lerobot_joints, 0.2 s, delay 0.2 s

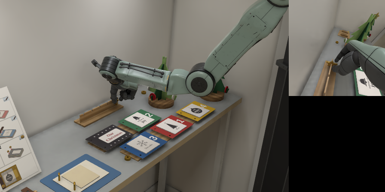R joints 41 25 68 -42 -97 122, 412 -493 46, 10 -33 -94, -94 -34 1, 6, tips 19 38 149, 21 74 150, 8 52 89, -13 48 80. Torso joints 725. Camera 979 1017 862, -37 -82 -44, -92 39 5
{"j1.pos": 40.7, "j2.pos": 25.4, "j3.pos": 68.4, "j4.pos": -42.1, "j5.pos": -96.5, "j6.pos": 122.4, "grip.pos": 5, "thumb_x.pos": 19.4, "thumb_y.pos": 38.4, "thumb_z.pos": 148.8, "index_x.pos": 20.9, "index_y.pos": 74.1, "index_z.pos": 150.0, "middle_x.pos": 7.8, "middle_y.pos": 51.9, "middle_z.pos": 89.3, "ring_x.pos": -13.2, "ring_y.pos": 48.5, "ring_z.pos": 79.8, "t1.pos": 724.9}

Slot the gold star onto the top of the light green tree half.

{"j1.pos": 40.8, "j2.pos": 25.6, "j3.pos": 68.0, "j4.pos": -42.1, "j5.pos": -96.4, "j6.pos": 122.4, "grip.pos": 0, "thumb_x.pos": 19.4, "thumb_y.pos": 43.4, "thumb_z.pos": 148.8, "index_x.pos": 21.9, "index_y.pos": 69.0, "index_z.pos": 150.0, "middle_x.pos": 7.7, "middle_y.pos": 52.0, "middle_z.pos": 88.7, "ring_x.pos": -13.2, "ring_y.pos": 48.5, "ring_z.pos": 79.9, "t1.pos": 724.9}
